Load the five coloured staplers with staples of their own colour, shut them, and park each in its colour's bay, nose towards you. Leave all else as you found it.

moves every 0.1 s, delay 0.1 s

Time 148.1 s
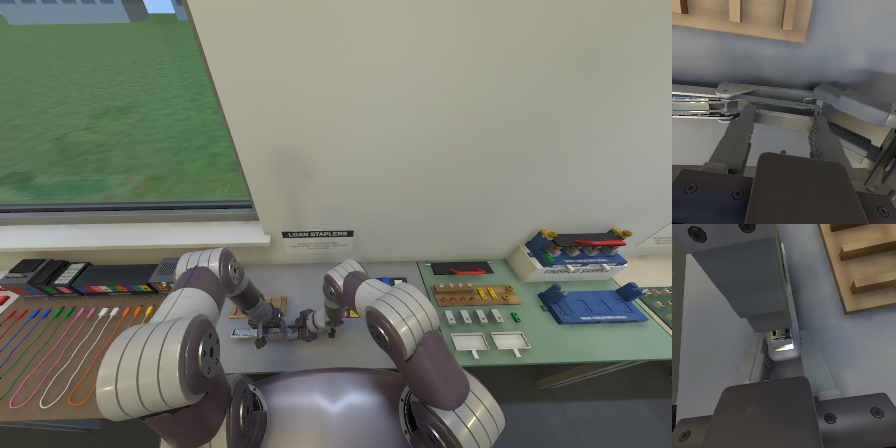C545 R456723325427568498497500600033e506615315 L446713325513599500599487500056e442589305

hold
L501502499493501499500
L501505498486501499500
L501506499482502499500
L501504499483502500500
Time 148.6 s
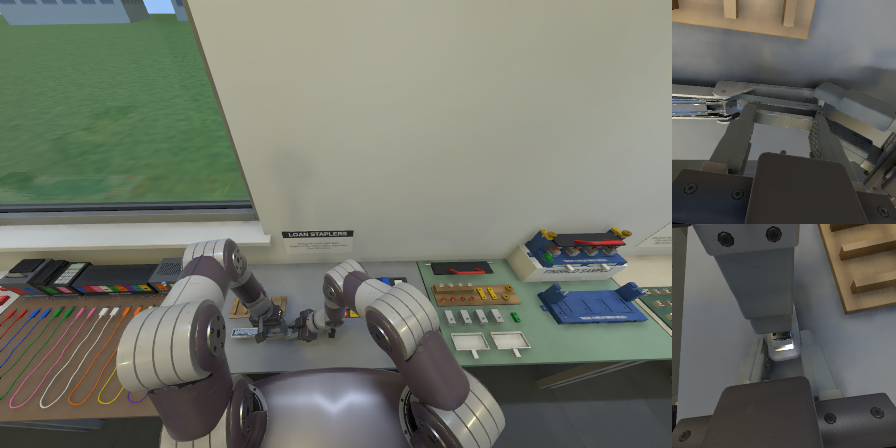C545 R456723325427568498498500600033e506615316 L446715325514598487599486501056e441590312

L501503499490502500500
L501502499
L501502500500500500500
L501501501
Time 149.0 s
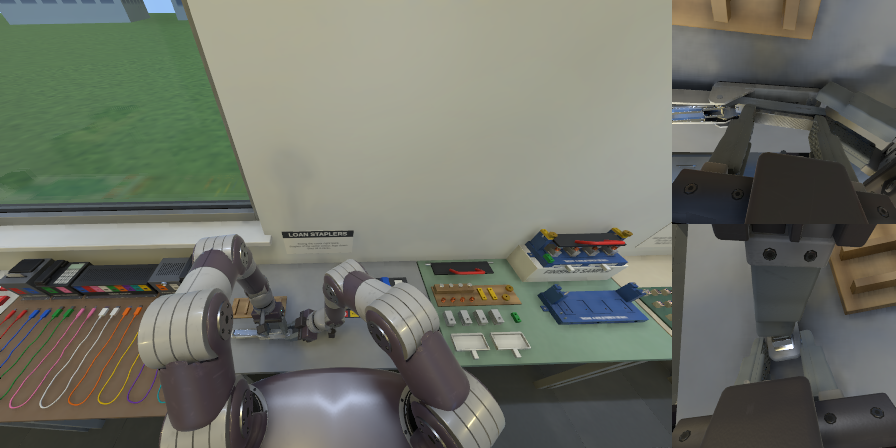C545 R456723325427568498497500600033e506615315 L446716324514596475599486500056e441594318

L500500502
L501500502503499501500
L501500501509499501500
L501500501514498500500
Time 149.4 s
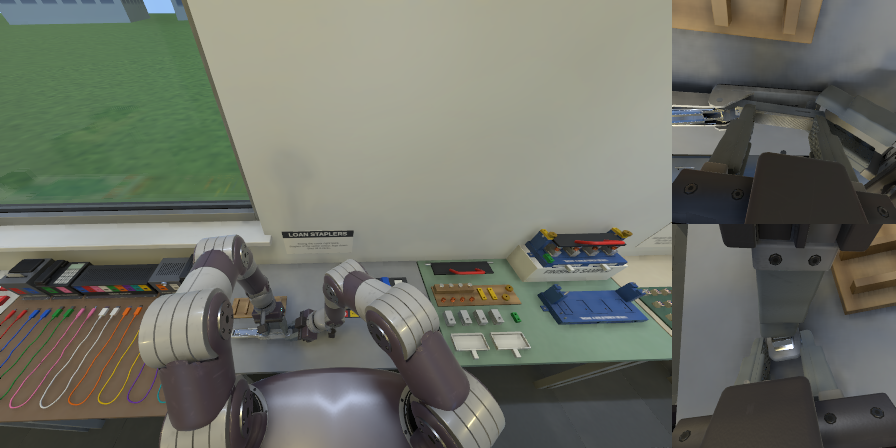C545 R456723325427568498497500600033e506615315 L446717325513596477599486501056e441595318

L500500500517498500500
L499500499516498501500
L499500499510499501500
hold
